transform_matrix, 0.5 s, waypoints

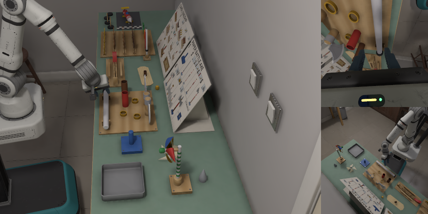R 450 -61 128, 29 44 -85, -96 18 -24, 46. Base. Camera 309 -1521 1167, 22 76 -61, 96 -27 1
matrix: -0.045 -0.955 0.293 0.450 -0.881 0.176 0.439 -0.061 -0.471 -0.238 -0.849 0.128; gripper: 0.046
base: 0.000 0.000 0.000

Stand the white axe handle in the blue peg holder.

matrix: -0.039 -0.979 0.200 0.469 -0.775 0.156 0.613 -0.015 -0.631 -0.131 -0.765 0.033
